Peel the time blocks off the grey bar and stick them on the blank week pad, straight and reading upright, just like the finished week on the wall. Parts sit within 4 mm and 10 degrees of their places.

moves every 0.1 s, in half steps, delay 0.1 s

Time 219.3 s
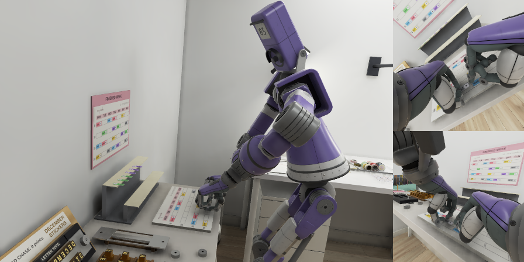C511 R519620507469572438414451486000t521544580i518547624m506543574r490540566e570587613 L515624494494600496599506487001t518467607i519446608m506457569r490459561e564529439

R498502487 L502504501
R497506475 L501508503500502500500
R496512472 L501512503
R498516480 L499512502500502500500
R498518492 L500510500500502500500
R500518500e499502495 L500508500
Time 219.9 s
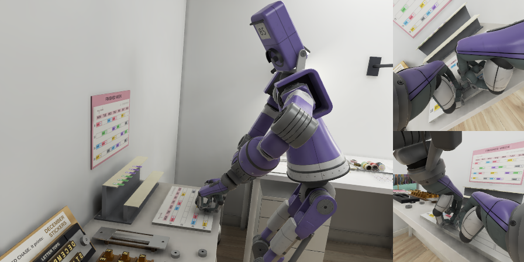C511 R518622502469572438414451486000t521544580i518547624m506543574r490540566e571588608 L515627495494600496599506485001t518467607i519446608m506457569r490459561e563530440

R501520503
R501520503
R501516503
Ri499502500
L500500500
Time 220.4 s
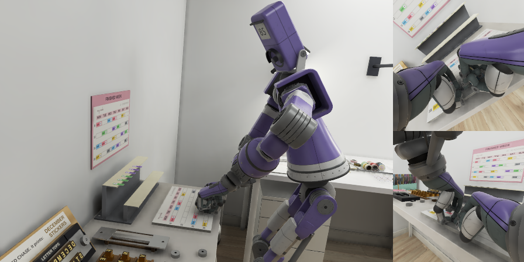C511 R518625502469571437414450487000t521544580i518548625m506543574r490540566e571588608 L515627495494600496599506485000t517466606i519446608m506457569r490459561e563531440

hold
Li500502499
Li500501500
Lt500501500i500499500
Lt500502500
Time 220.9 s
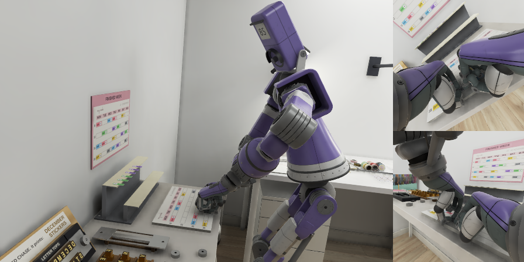C511 R518625502469571437414450487000t521544580i517548624m506543574r490540566e571589607 L515627495494600496599506485000t517466606i519445608m506457569r490459561e563531440

Lt500503501i500497500
Lt500503500i499497500
Lt500506500i499492499m500500501r500500501
Lt500504500i499490500m500500502r500501503
Ri499502500 Lt500501500i499491500m500501503r500501504
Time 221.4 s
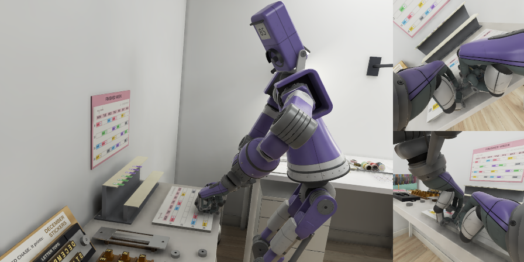C511 R518625502469571437414450487000t521544580i517548624m506543574r490540566e571589607 L515627495494600497599506485010t517472606i518437607m506457570r490459562e563531440

Li499497500m500500504
Li500501500r500500502
Ri499503501 L503500499t500499500m500499502
L508496498
L507488497
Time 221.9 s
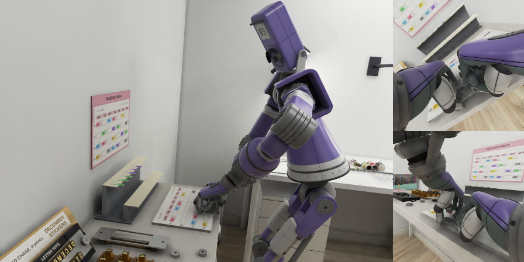C511 R518625502469571437414450487000t521544580i517549625m506543574r490540566e571589608 L516627495494600497599506485010t517471606i518435608m506457574r490459565e563530440

R496512502i499502500 L498482499m500500501
R495500504 L479476504500492500500
R496486507 L459470510500480500500
R497482512501502498500i499503501 L433454525500462500500
R499482518i499503501 L416442538502446501500e421512538
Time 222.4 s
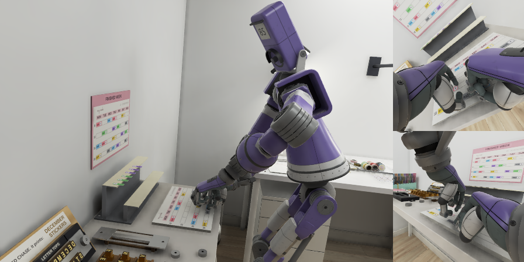C511 R518623503469572438414451486000t521544580i517547624m506543574r490540566e571588608 L511621496494600496600506494010t517470606i518435608m506457574r490459565e563530440

R496490533i500501500 L407436549502434501500
R494492545i500499500 L402434553500428500500
R494494552e494492552 L403440556500426500500
R494492557i500499500 L399440558501424503500
R493494559 L398446557501424503500e397506615
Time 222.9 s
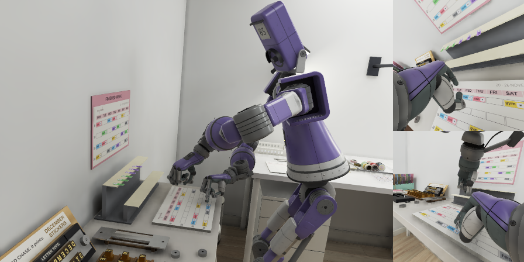C511 R517620514469572438414451487000t521544580i517549625m506543574r490540566e570587620 L485604509496600495582506557010t517470606i518435608m506457574r490459565e534534460

R493496559 L395450558502424501500e410502625
R493498559 L392460554502426501500e422502633
R492496556 L395472549502430501500
R494500552 L406490539499440502500
R493498550 L417500529499450502500
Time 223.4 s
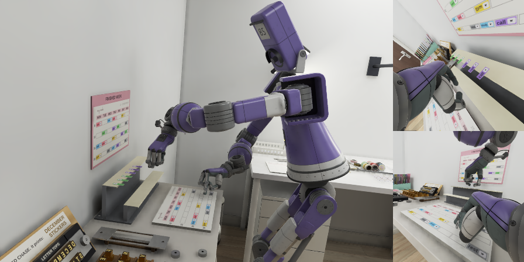C511 R515619529469572438414451487000t521544580i517548625m506543574r490540566e572584633 L459595523500600495533505594010t517470606i518435608m506457574r490459565e515535493

R495500546e506484541 L436512517499462502500
R496500545 L455518508501476503500
R496502537 L473520502
R498504527 L487522499498498503500
R499502513 L494514499
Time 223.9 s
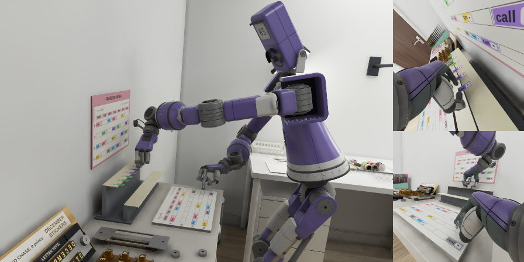C511 R514619539469572438414451487000t521544580i517548625m506543574r490540566e574581642 L448599525500600495514505599010t517470606i518435608m506457574r490459565e513537512

L498508496499500502500
hold
hold
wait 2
Lt500497500i500503500
Lt500495500i500505500
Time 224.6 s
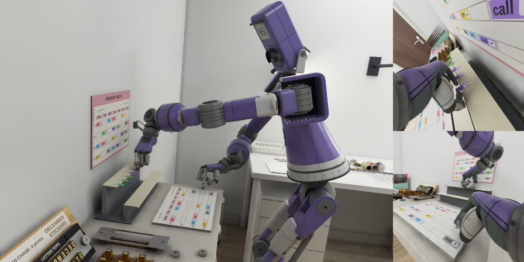C511 R514620540469572438414451487000t521544580i517548625m506543574r490540566e574581642 L448600525499600495514505599010t517470606i518435608m506457574r490459565e513537512

hold
Lt500498500i501505500
Lt500503500i501505500
L500502500i501505500
Li500503500
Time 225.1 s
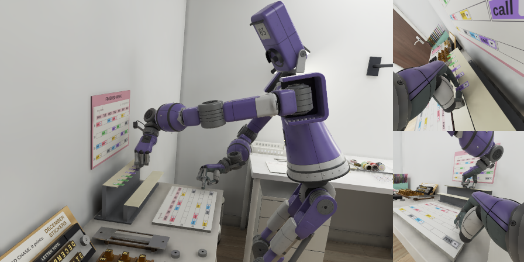C511 R514620540469572438414451487000t521544580i517548625m506543574r490540566e574581642 L448600525499600495514506599004t517468607i519442608m506457574r490459565e513537512

Lt500497499i500501499m500500499
L499500502m500500497r500500498
L499496502i500502499r500500497
L502490501500502500500m500500497
L513482498500506500500t500499500m500500497r500500497
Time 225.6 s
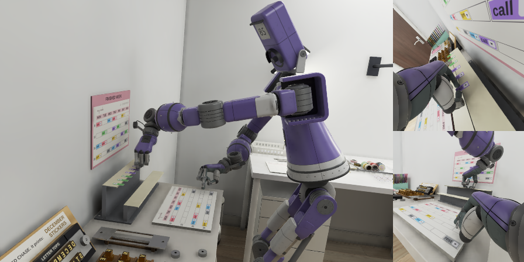C511 R514620540469572438414451487000t521544580i517548625m506543574r490540566e574581642 L448599525499600495514505599002t517467606i519444608m506457572r490459563e513537512

R500498500 L525480497500514500500t500498499i500502499
L548484494500528500500m500500498e506490413
L571492494498540499500i500503499r500499499e516492397
L591506497499554497500e524496391
R500498500 L599520499499564497500e533502399
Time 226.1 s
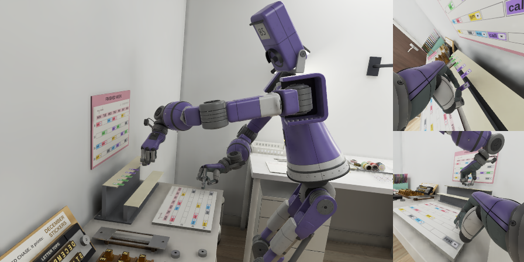C511 R514619540469572438414451487000t521544580i517548625m506543574r490540566e574581642 L460596524498600494536506593000t517466606i519444608m507457569r490459561e516535490

L599536502499568497500e537506412
L597544505499570497500e537508424
L595552509498570496500e537512436
L591556508498568496500e536512445
L585558510499568497500e537512450
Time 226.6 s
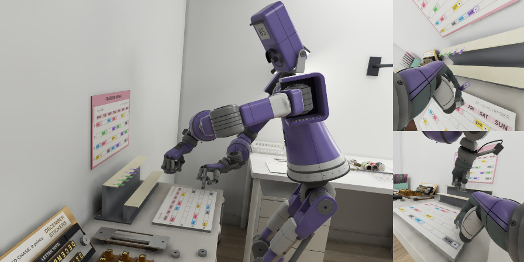C511 R514619540469572438414451487000t521544580i517548625m506543574r490540566e574581642 L484606526496600494583507556000t517466606i519444608m507457568r490458560e526538471

R500502500 L584560509499568497500e538512453
R500502500 L577556507499568497500e536508456
L570552505499564497500e536506461
R500502500 L557544502501552498500e531506468
L547532500500538500500e524504475
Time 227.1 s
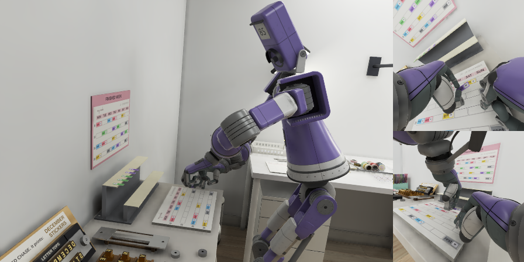C511 R514619540469572438414451487000t521544580i517548625m506543574r490540566e574581642 L504620527495600495600506501000t517466606i519444608m507457568r490458560e534540461

L534526497500524500500
L520514498
L510508499501502498500
hold
L500500500
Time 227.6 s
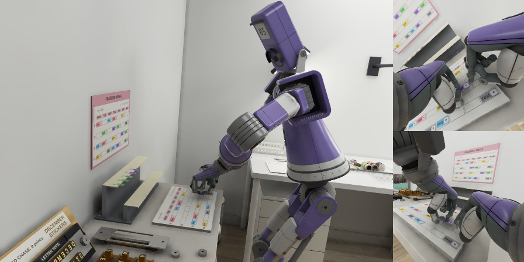C511 R514620540469572438414451487000t521544580i517548625m506543574r490540566e574581642 L510624527494600496599505486000t517466606i519444608m507457568r490458560e537541459

hold
R499502497
R498504487 L499504502
R497508475 L499508502
R495512474 L499510502500502500500
R496516479 L499512502
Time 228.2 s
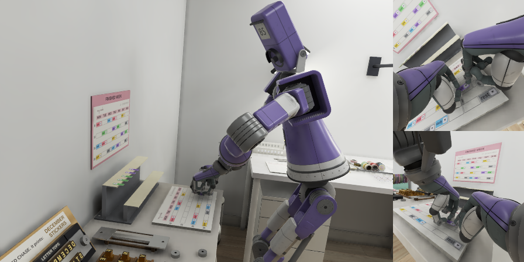C511 R513621537469572438414451487000t521544580i517548625m506543574r490540566e573582638 L510625528494600496599505486000t517466606i519444608m507457568r490458560e537542460

R498518492 L500512500500502500500
R501518498e500504496 L500508500500502500500
R501520503
R501520503 L500502500
R501518503 Lt501498499
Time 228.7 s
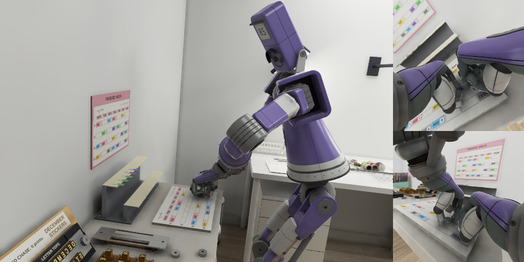C511 R513624535468571437414451487000t521544580i517548625m506543574r490540566e574584636 L510627528494600496599505485000t517466606i519444608m507457568r490458560e536543460

hold
hold
hold
Lt500499500i500501500
Ri500498499 Lt500501500i500499500
Lt500502500
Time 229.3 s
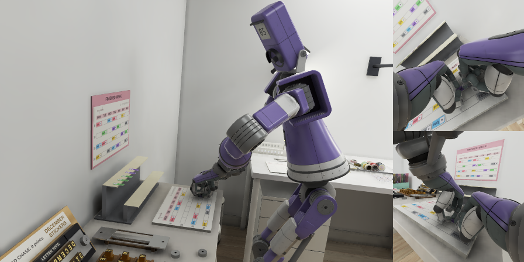C511 R513625535468571437414450487000t521544580i517549625m506543574r490540566e574584636 L510627528494600496599505485000t517465606i518444609m507457568r490458560e536543460

Lt500503501i500498500
Ri500499500 L498500499t500503501i499497500
Ri500496499 Lt500506500i499493500m500500501r500500501
Lt500505501i499492500m500500502r500501503
Lt500502500m500501503r500501504
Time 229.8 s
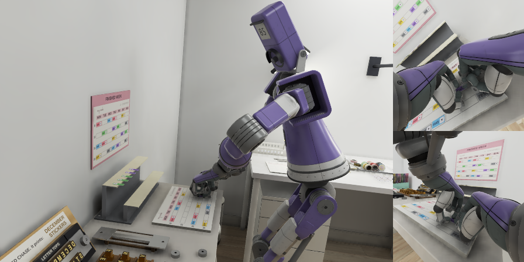C511 R513625535468571437414450487000t521544580i517549625m506543574r490540566e574584636 L510627528494600496599505485008t517470606i518439608m507457569r490458561e537543460

Lm500500504r500501504
Ri501496499 Li500500499
L503500499m500499503
L505496499r500500501
L507490497
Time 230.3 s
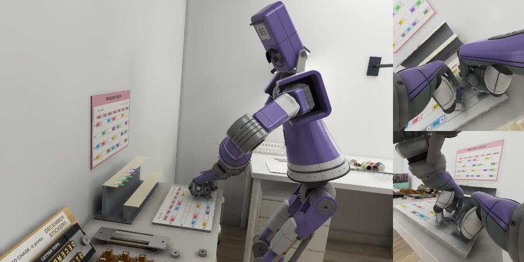C511 R513625535468571437414450487000t521544580i518549625m506543574r490540566e574584636 L510627528494600496599505485010t517471607i518435608m507457574r490460565e537543460

R499514502i500496498 L500482496
R501502503 L484478492500492500500
R500488504i500495498 L464476485500480500500e493482500
R500486504i500498499 L440466480502464501500e485480510
R501486498i500498500 L422452478502448501500e475478518
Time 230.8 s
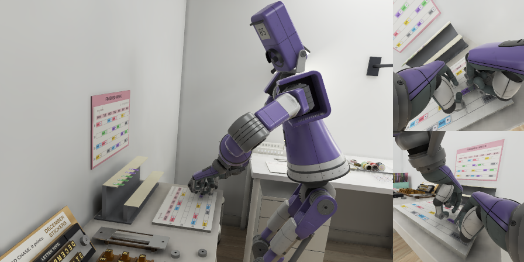C511 R513623536469572438414451487000t521544580i518545623m506543574r490540566e574583637 L506622525494600496600505494010t517471607i518436607m507456574r490460566e536539459

R506492494i500502501 L411442481502436501500
R508490491 L411436485502430501500
R511490490i500502501 L408434489499426502500
R513492489 L407434491499426502500e452484560
R514494488 L405438491502426501500e451482566
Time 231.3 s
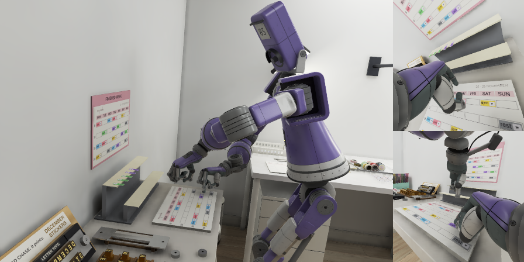C511 R515621534469572438414451487000t521544580i518548625m506543574r490540566e573583637 L484607521496600495586506551010t517471607i518436607m507456574r490460566e526535469

R514496488 L401444489502426501500e455486571
R514498488 L400458488500426500500e457494582
R514496488 L396468486499428502500e460498593
R516498489 L406490485501436503500e466504599
R514498488 L418506485501446503500e474508601
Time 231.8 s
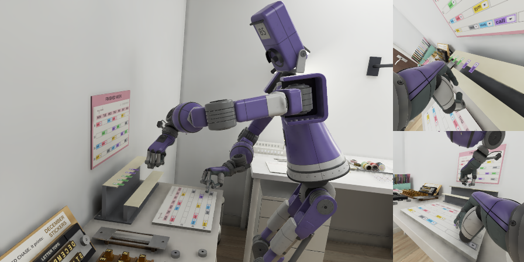C511 R519620531469572438414451487000t521544580i518548625m506543574r490540566e574584635 L458595518499600495537505593010t517471607i518435607m507456574r490460566e516533491

R512498488 L439514489499462502500
R513502489 L462522493499478502500
R510500492 L481520496
R506502494 L490520497
hold
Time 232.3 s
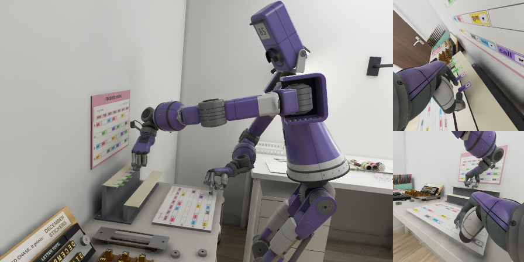C511 R521619528469572438414451487000t521544580i518548625m506543574r490540566e575585633 L447599516500600495513505599010t517471607i518435607m507456574r490460566e513536505

R500502500 L498506499
hold
hold
Lt500498500i500502500
Lt500495500i500505501
hold
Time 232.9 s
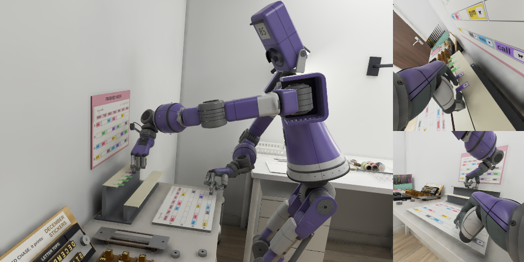C511 R521620528469572438414451487000t521544580i518548625m506543574r490540566e575585633 L447600516499600495514505599009t517470607i518436608m507456574r490460566e514536505

Li500505500
Lt501502500i501506500
Li501506500
R500500500 L500502500t500503500i500503500
Lt500498499i500502498m500500499r500500499
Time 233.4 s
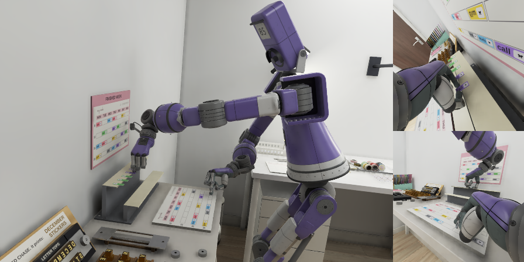C511 R521620528469572438414451487000t521544580i518548625m506543574r490540566e575585633 L447600515499600495514505599005t518469607i519444609m507456574r490460566e514536505

Lm500500497r500500497
L501496503t500496499
L502490501i500502499m500500497r500500497
L510484499500504500500m500500497r500499498
L524480496500512500500r500499498
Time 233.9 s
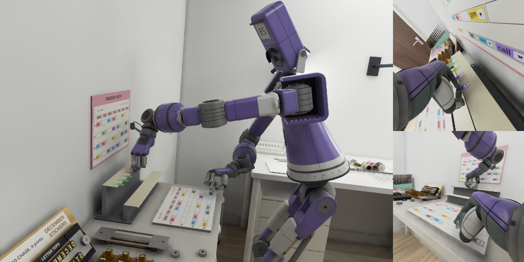C511 R521620528469572438414451487000t521544580i518548625m506543574r490540566e576585633 L447598516499600495514505599001t518466606i519444607m507456571r490460562e514535503

R500498500 L549482492498524499500t500498499i500502499m500500498
L572490492498536499500
L593504493498548499500i500503499e533492391
L605518496499560497500e542492392
R500498500 L613532498499568497500e549498401
